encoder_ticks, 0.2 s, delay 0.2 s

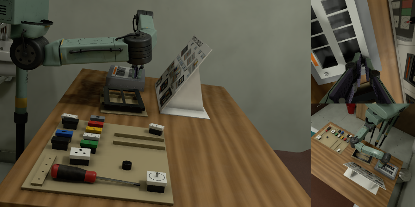R joints -13 98 -78 96 -80 101 -160, 474 454 68, 0 0 -100, 100 2 0, 7. Torso joints 584. Base. Camera 939 -1144 454, -21 93 -29, 96 26 14
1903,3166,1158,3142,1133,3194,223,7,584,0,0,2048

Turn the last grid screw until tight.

1912,3191,1136,3140,1155,3170,658,0,584,0,0,2048
